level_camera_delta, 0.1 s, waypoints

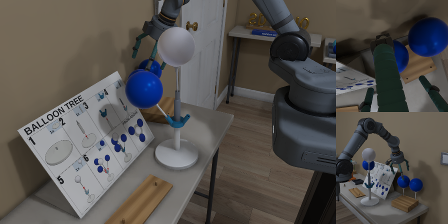R -88 413 994, -40 91 9, 5 -7 100, 127. Base. Camera 1440, 0 53 85, 100 1 0

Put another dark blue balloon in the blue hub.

R490520500501499500500 B500500500
